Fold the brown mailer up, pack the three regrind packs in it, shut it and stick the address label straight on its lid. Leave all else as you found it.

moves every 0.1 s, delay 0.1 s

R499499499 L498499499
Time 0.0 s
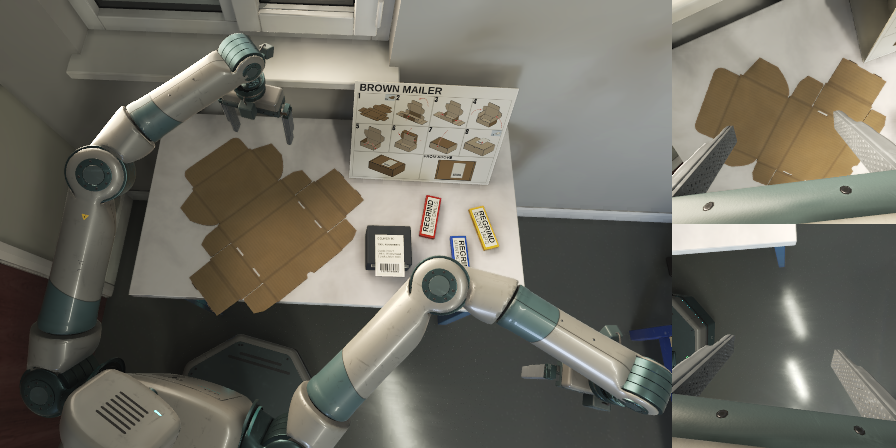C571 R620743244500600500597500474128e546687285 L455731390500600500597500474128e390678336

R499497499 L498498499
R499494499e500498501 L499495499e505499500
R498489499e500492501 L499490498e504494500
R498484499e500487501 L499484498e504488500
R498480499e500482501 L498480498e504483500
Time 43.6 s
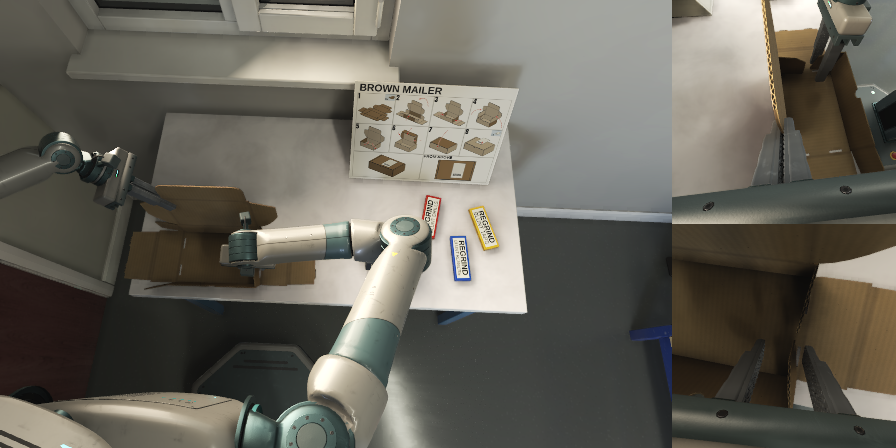C571 R444784319488598513599512497050e536703308 L399746348558581489497489401003e297676300

R508501516522501494500
R502501511521501496500
R500502507520501497500
R499502504519501498500
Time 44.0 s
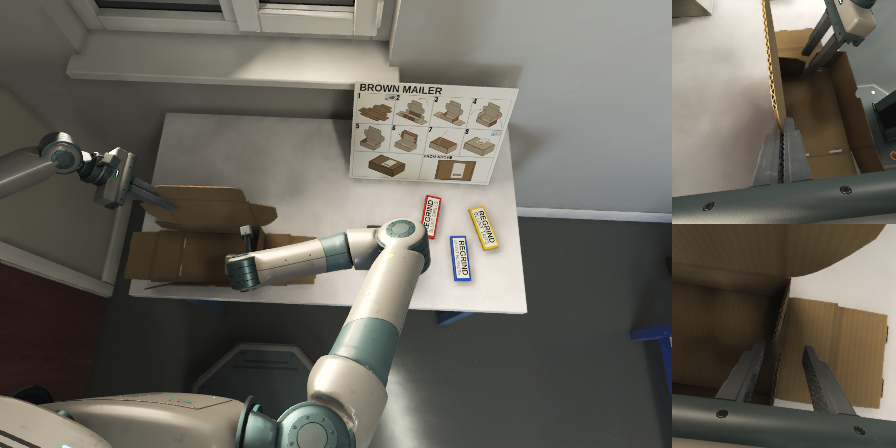C571 R450785324497592538600504497050e534706307 L399746348558581490497489401003e296676300

R499502504520500498500e487518494
R499502504520500498500
R499501505520500498500
R499502505519501498500
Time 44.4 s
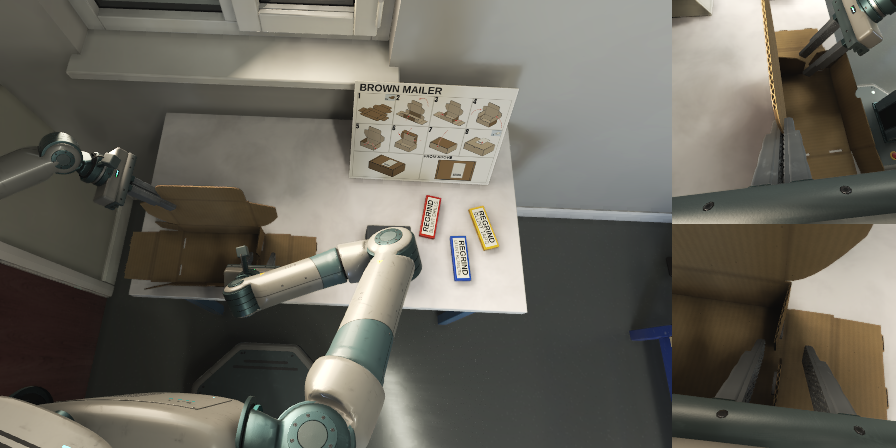C571 R449785326499581559600502498050e530713305 L399746348558581490497489401003e296676300

R499501505519501498500e484518493
R499502504519501498500e483518493
R500501507519500498500
R500501510518500499500e492517489
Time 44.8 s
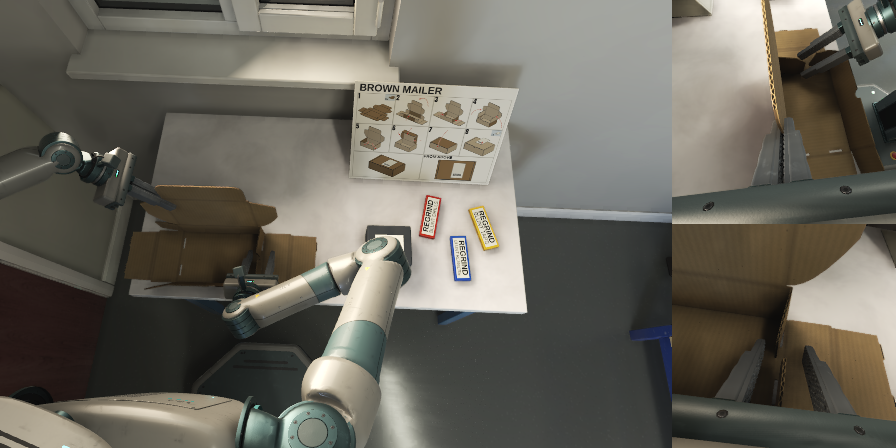C571 R449786328502565576600501497050e525719302 L399746348558581490497489401003e296676300

R501500512e500513489 L500507494
R501499511506500500500e504509491 L500507490
R501498510
R501498508 L500507491
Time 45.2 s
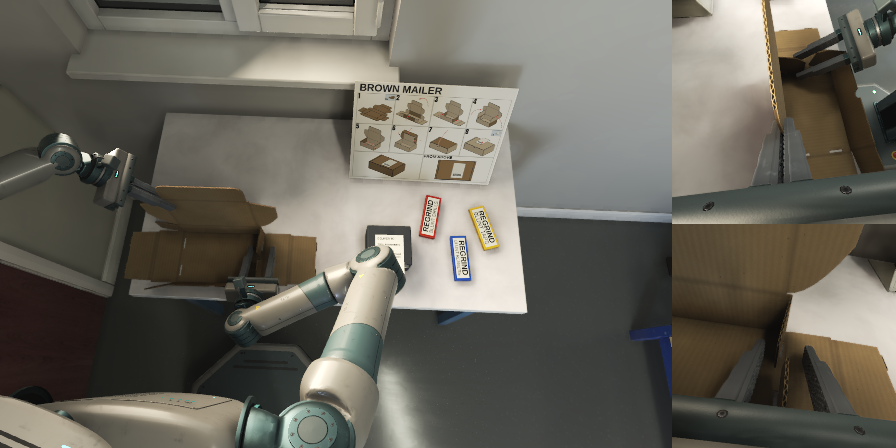C571 R449787331503552585600500497050e523724299 L399746347558581491497491400003e296676299

R501499506
L500507494
hold
hold
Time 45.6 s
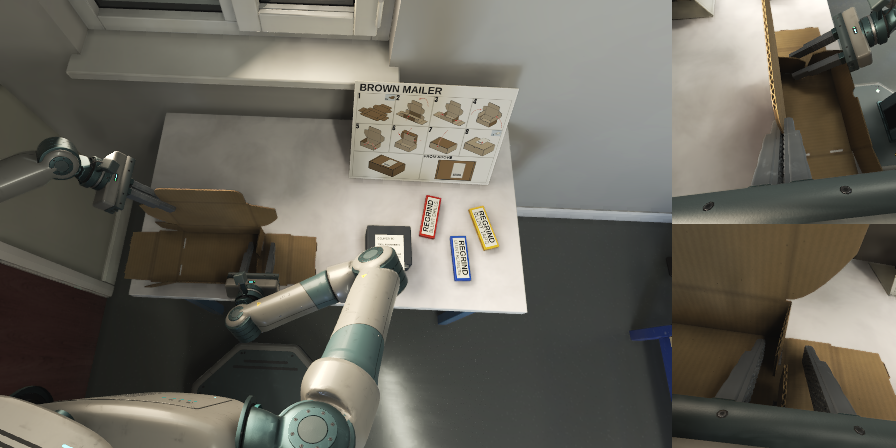C571 R449786334502552585600500497050e524724299 L399746346558581492497492400003e295676298

R501500505 L500507497497501500500
R501500509 L500507499
hold
R501500505 L500507499
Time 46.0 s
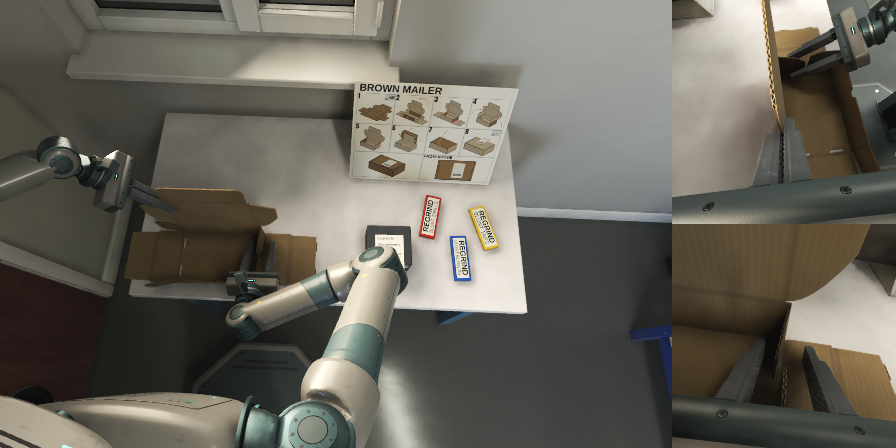C571 R449786335502552585600500497050e524724299 L399746347558581492497492400003e295676299

hold
hold
hold
R500499499 L500507499
L500507501
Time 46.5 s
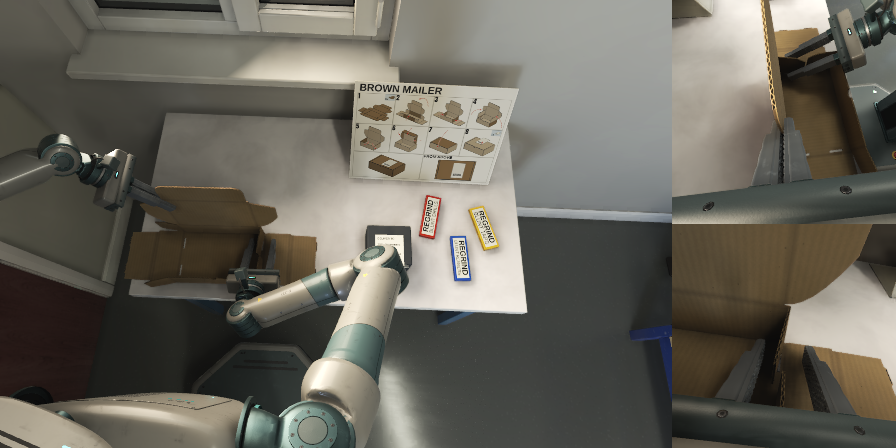C571 R449786336502552585600500497050e525723299 L399746347558581491497491400003e296676299

R500500498
R500500499
hold
hold
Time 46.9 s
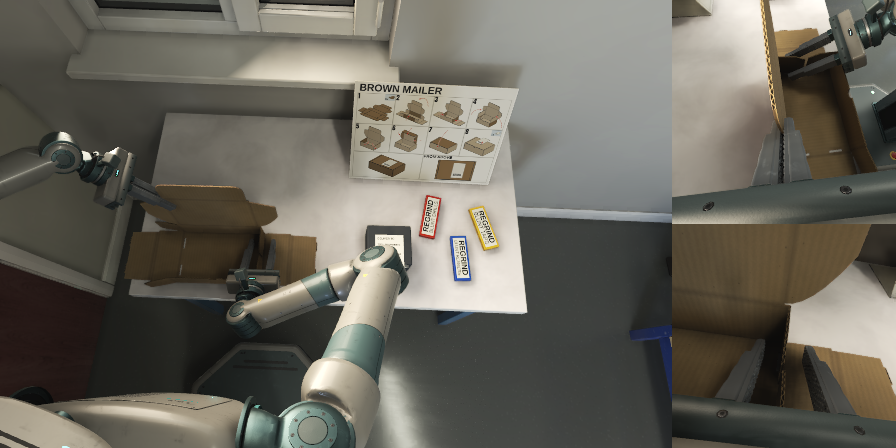C571 R449786336502552586600500497050e525723299 L399746348558581489497489401003e297676300

hold
hold
hold
L500507500
L500507502
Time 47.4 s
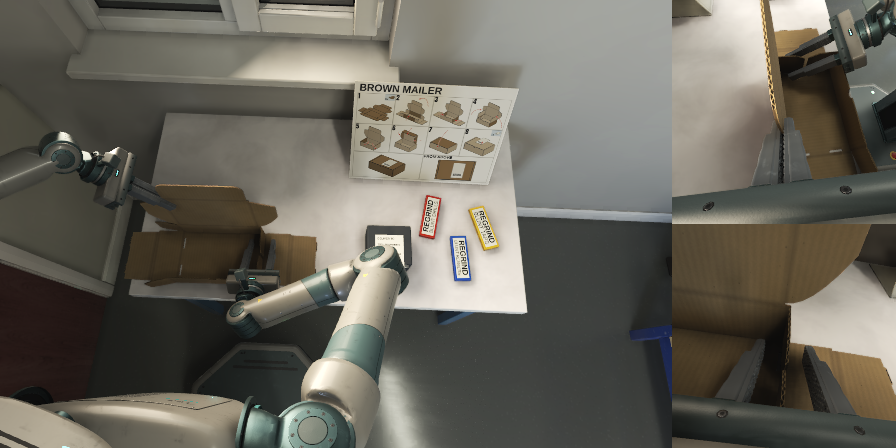C571 R449786336502552586600500497050e525723299 L399746348558581489497489401003e297676300

hold
hold
hold
hold
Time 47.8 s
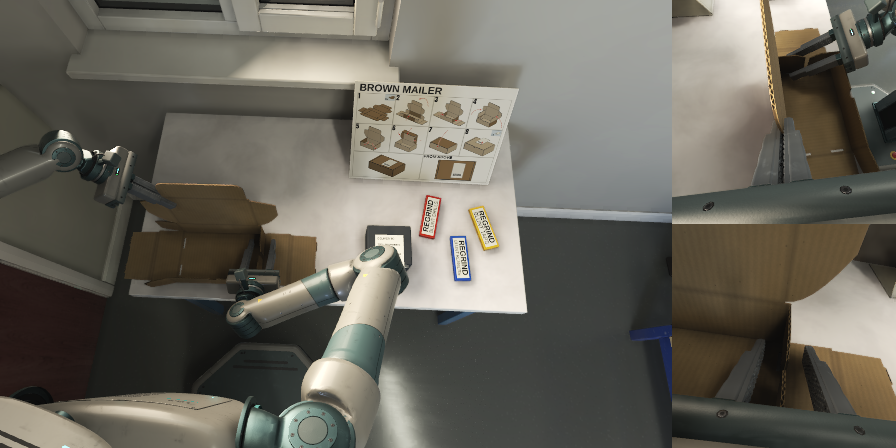C571 R449786336502552586600500497050e525723299 L399746349558581489497489401003e297677300

R500499499500500500460
R500499499500500500460
R500500500500500500462
hold
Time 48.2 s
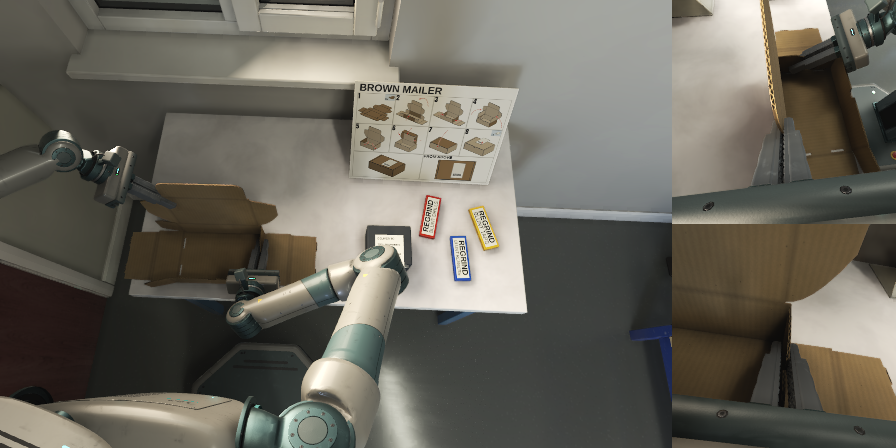C571 R449786336502552586600500497003e525723299 L399746349558581489497489401003e297677300

R501500500
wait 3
L500503498500500500511
L497501499
L482505502498502501500
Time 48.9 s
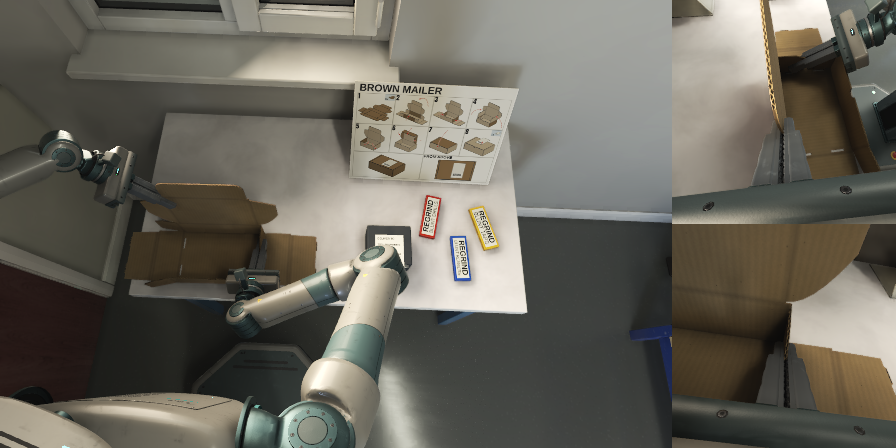C571 R449786336502552586600500497002e525723299 L399747348558581489497489401011e297677300

L463509506496504503500
L449517508494506504500
L445520509493506504500e501503500
L450521509493505504500
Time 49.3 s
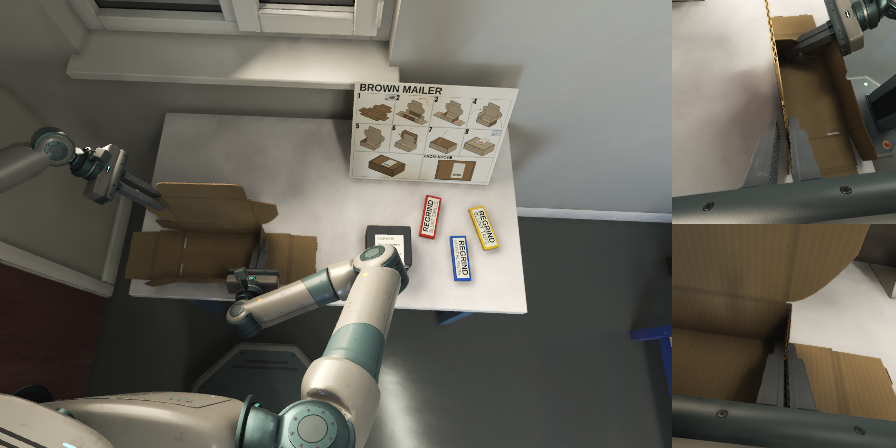C571 R449786336502552586600500497002e525723299 L388750350556581484493485401014e296678299

L457521509494502504500
L471527511495497504500
L483534513495492504500
L494542516495487504500
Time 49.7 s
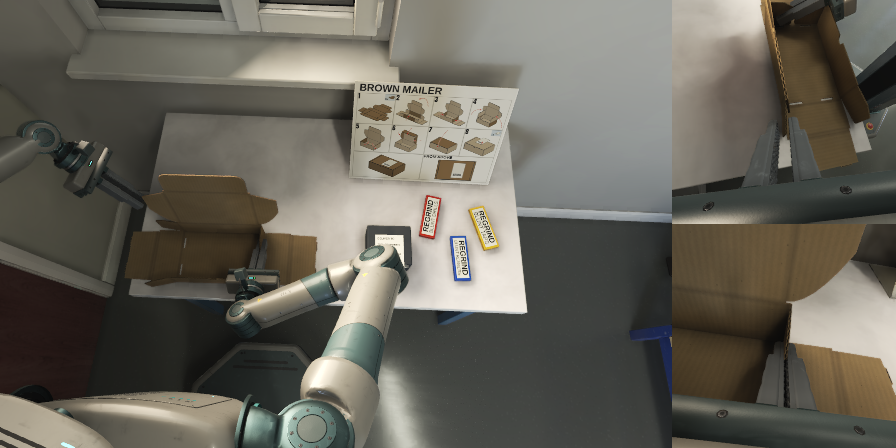C571 R449786336502552586600500497002e525723299 L372758354552582475491477403014e297680299

L500547517496483503500e517522509
L507542513497481502500e512520504
L514534508498480501500e506516499
L520525501498479500500e501514495
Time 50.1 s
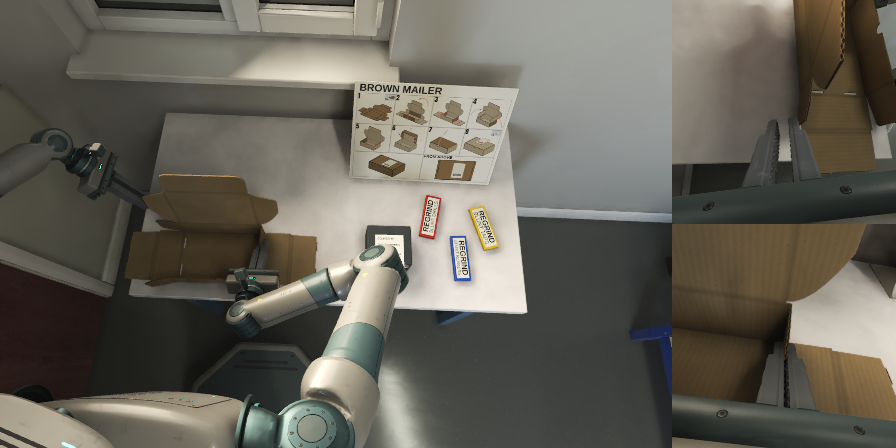C571 R449786336502552586600500497002e525723299 L371774360554582480509471405014e302687301

L524520497499479499500e497511491
L520513493499481498500
L513508491500483498500
L505505487500483498500
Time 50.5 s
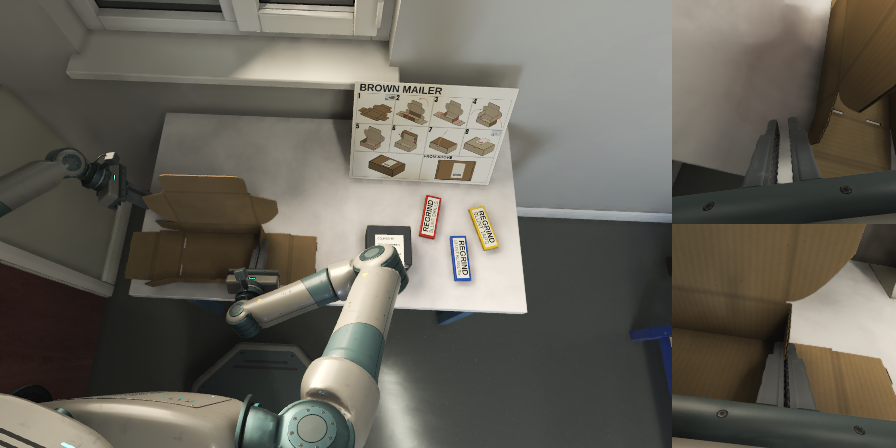C571 R449786336502552586600500497002e525723299 L378782360558581492532468411014e301690299

L500503483500482498500
L496501478498480499500
L495500474497479501500
L496499470495479503500
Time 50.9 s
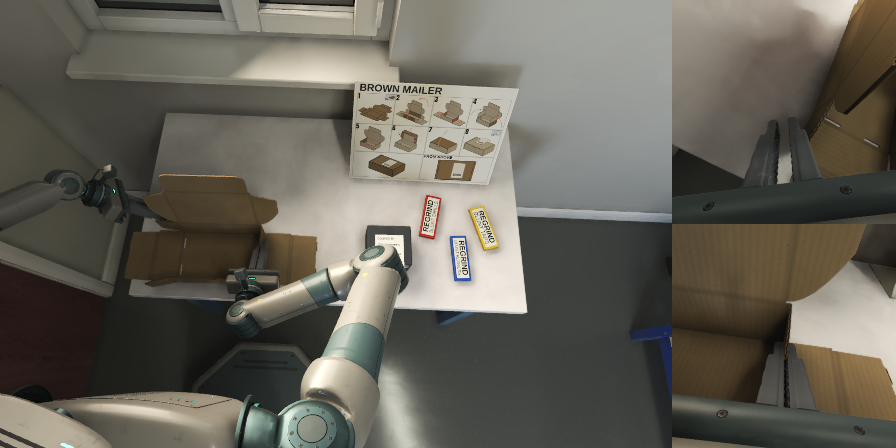C571 R449786336502552586600500497002e525723299 L379784355560580504550467420014e294690291

L500499466494480505500e486483490
L506499464493481507500e491486495
L512499464492482508500e496498496
L519499468492482508500e502510498
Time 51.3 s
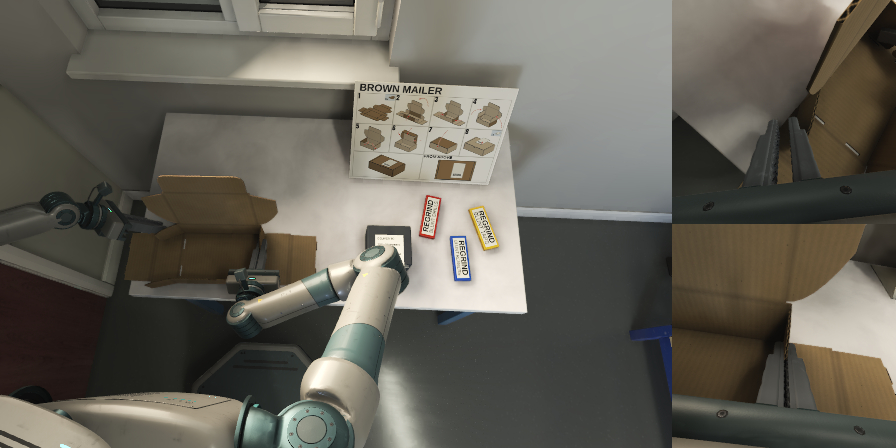C571 R449786336501552586600500498002e525723299 L378784344553584513569466437014e288684286

L525499473492481507500
L531499481493480507500
L535499488493479507500
L538499497493480506500
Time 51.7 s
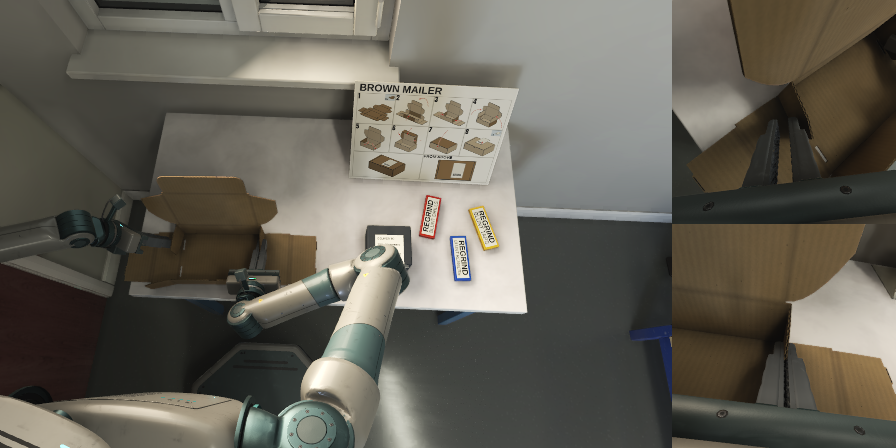C571 R449786336501552586600500499002e525723299 L386784334542590516585468457014e290689286

L539499506492480505500
L537499517493479502500
L533499525494479499500e534514527
L523499521497485498500
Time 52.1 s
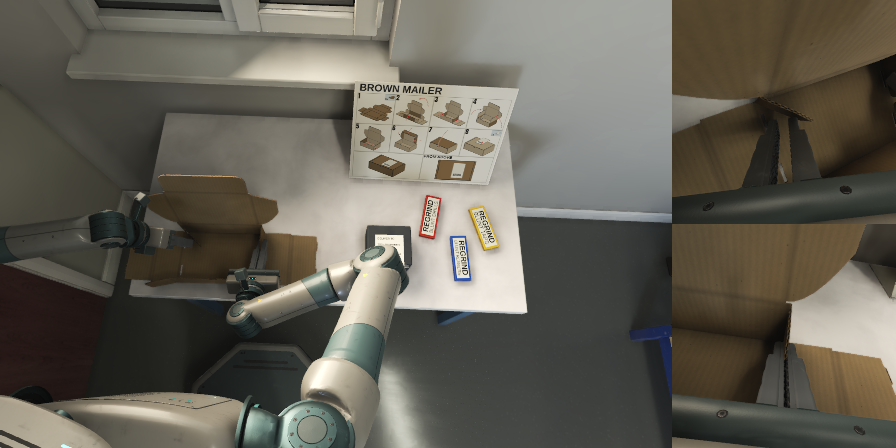C571 R449786336502552586600500497002e525723299 L399784335532593516594471482014e301697296

hold
hold
hold
hold
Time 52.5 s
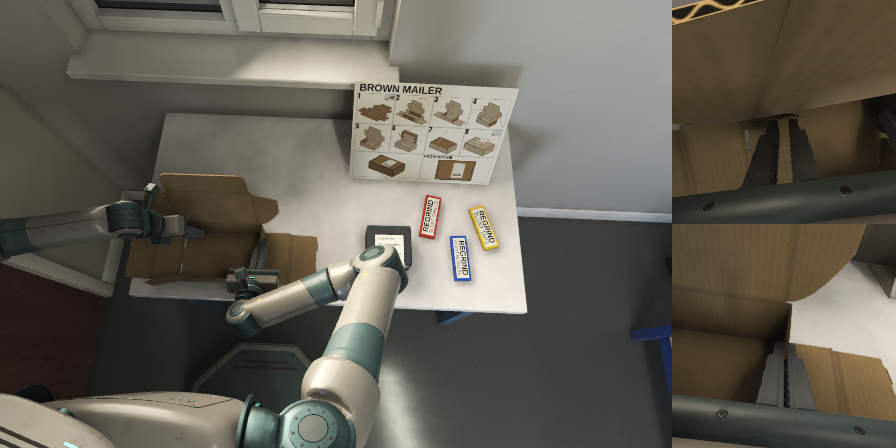C571 R449786336503552586600500497002e524724299 L404784341531593518595469496014e306699300

L485497486496501503487
L468496473492502505500
L452495468491502507500
L445496473493502508500
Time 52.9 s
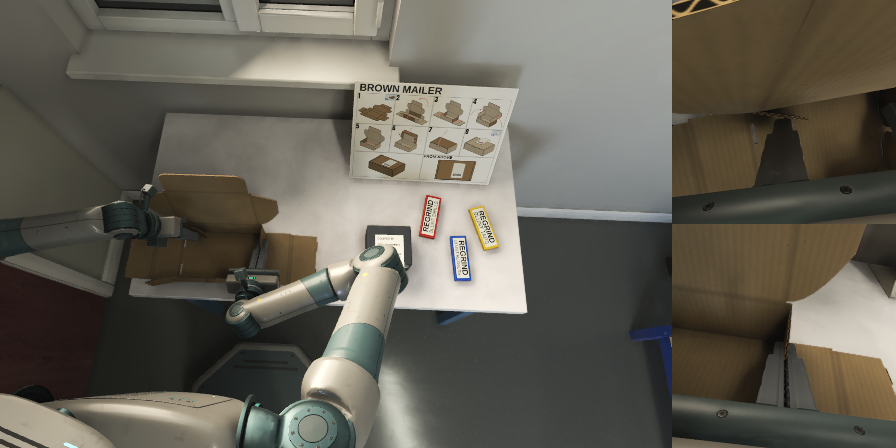C571 R449786336503552586600500497002e524724299 L400783337529595514596471496000e304697299

L445497474495501508500
L447498471496501509500e473481478
L450499465496501509500
L455499461497501509500
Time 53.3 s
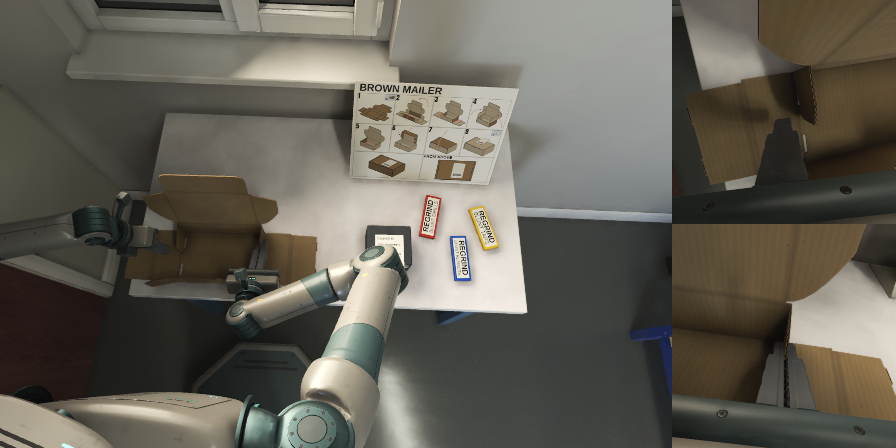C571 R449786336502552586600500497002e525723299 L381782328520598507598480496000e293690290

L464499456497500508500
L475500452497500507500
L487501447497500506500
L495502445497500505500
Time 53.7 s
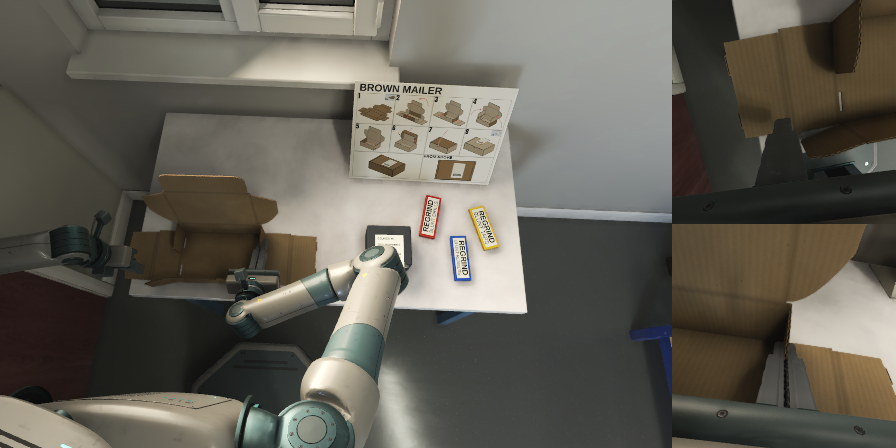C571 R449786336502552586600500497002e525723299 L367782313511599503599489496000e285687282

L502502449e498507491
L506502459498500503500
L513501472
L520500482
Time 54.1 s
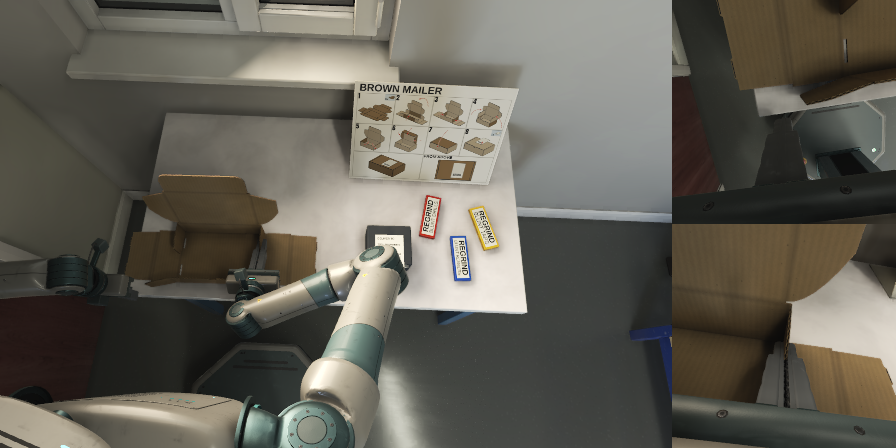C571 R449786336502552586600500497002e525723299 L366783296506600501600494496000e284689277

L530500490
L537499495
L533499500
L522499506
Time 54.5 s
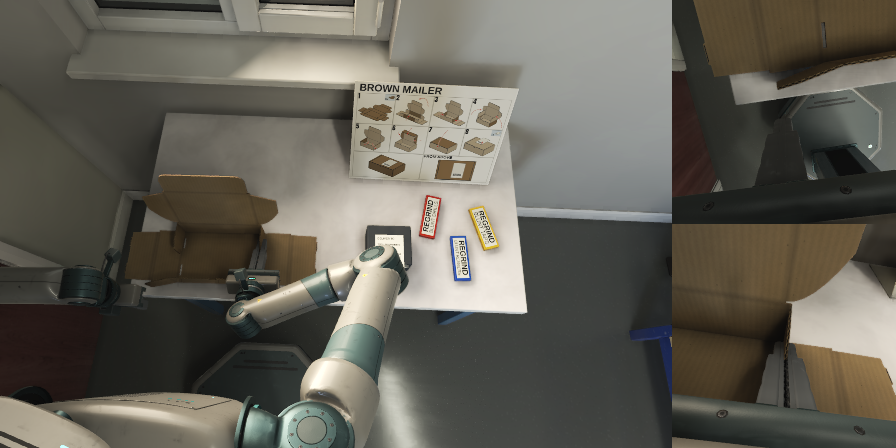C571 R449786336502552586600500497002e525723299 L375783291505600500600495496000e290695283

L510500515
L502500525e504492511
L494501537500500498500e498485507
L489502545500500496500
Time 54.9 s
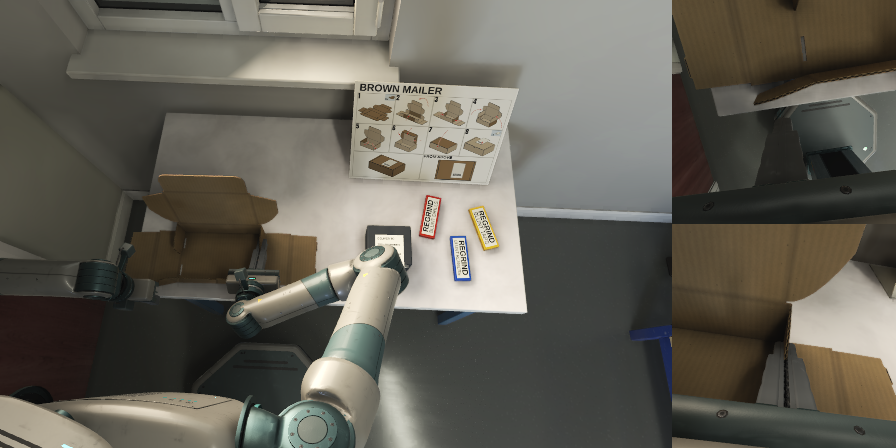C571 R449786336502552586600500497002e525723299 L380783296505600500600495496000e295697288

L493504550500500493500
L504505550500500491500
L521506544500500489500
L536505535500500488500
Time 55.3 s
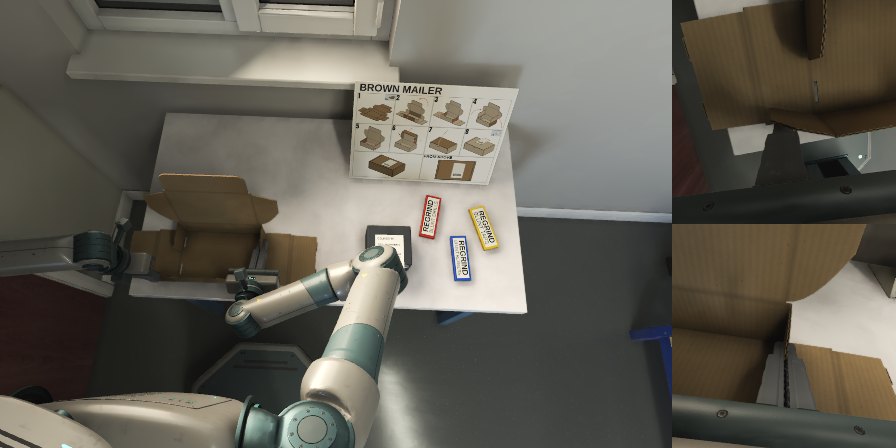C571 R449786336503552586600500496002e524724299 L378785312512599499599488496000e293692289

L547504519499500488500e521512517
L552502503498501489500e523514517
L550501483496501492500
L543500471495501494500
